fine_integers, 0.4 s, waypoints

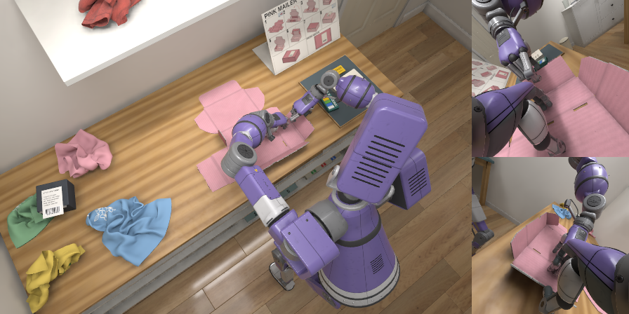R 485 -229 881, 1 9 -100, 6 99 9, 29, tips 16 17 107, 16 78 108, 6 44 74, -10 41 66. L 508 -128 836, 0 -1 -100, -3 100 -1, 71, tips 16 -2 124, 22 -88 125, 4 -88 125, -12 -90 122. Base. Camera 31 455 2212, 32 -24 -92, -57 -82 2
48464,-22909,88111,919,31338,1342,2925,1581,1660,10661,1595,7816,10761,616,4355,7409,-1014,4056,6594,50840,-12833,83641,-503,31388,-131,7104,1557,-220,12377,2178,-8848,12515,435,-8800,12455,-1208,-9043,12177,0,0,0

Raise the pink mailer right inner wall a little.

49710,-24517,89614,881,31372,1413,3000,1581,1515,10678,1588,7811,10812,617,4354,7486,-1014,4054,6670,50726,-12555,83842,-472,31447,29,6824,1543,-524,12406,2147,-8910,12526,416,-8799,12568,-1213,-9035,12179,16,-6,-1
